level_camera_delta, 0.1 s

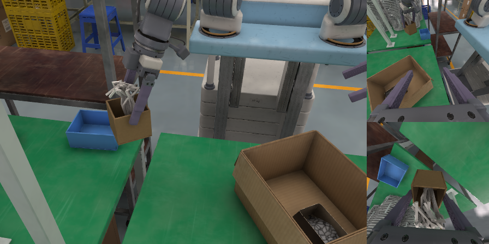R -119 394 541, -36 92 -16, 42 0 -91, 75. L 357 329 542, -76 62 22, 26 -2 97, 80. Camera 612, 0 62 78, 100 -1 0

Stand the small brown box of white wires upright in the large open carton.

R539492489500476499497 L500500500
